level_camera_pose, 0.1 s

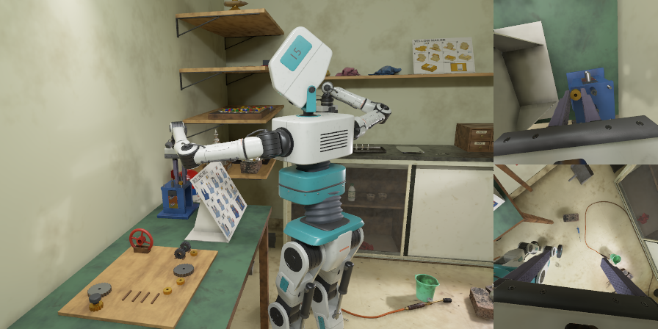R 422 320 1874, 0 100 0, 79 0 62, 128. L -328 479 1612, 0 100 -1, -98 0 18, 26. Base. Camera 659, -1 24 97, 100 2 0
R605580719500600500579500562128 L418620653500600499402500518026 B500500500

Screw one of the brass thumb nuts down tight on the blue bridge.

R606580719 L418621653500600499402500518000
